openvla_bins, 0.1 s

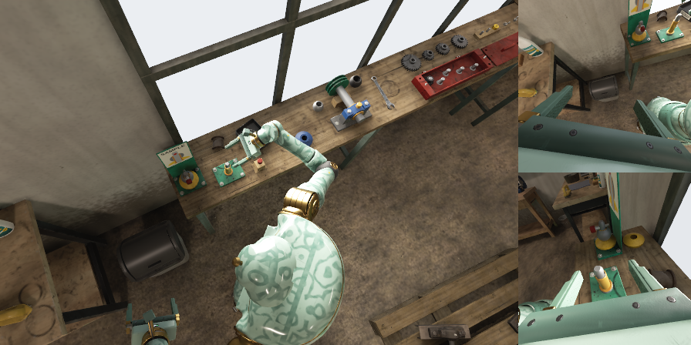R -117 -72 1303, -82 46 34, -38 -88 29, 82. L -320 399 902, -37 -30 88, 92 3 40, 110. Base. Camera 1355, 4 -33 -94

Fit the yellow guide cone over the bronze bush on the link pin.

111 121 129 129 127 124 208 128 128 128 128 128 128 255 128 128 128
